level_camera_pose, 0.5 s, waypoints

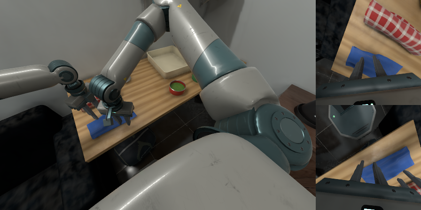R -171 493 250, -4 100 7, -100 -4 8, 34. L -323 492 299, 5 100 -7, 30 5 95, 34. Base. Head -34 54. Camera 546, 0 81 59, 100 0 0
R457623313496600507400496508034 L419623325505600493530505595034 B500500500 E500500

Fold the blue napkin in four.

R443623312493599511416500446034 L427623335508599488582501558034
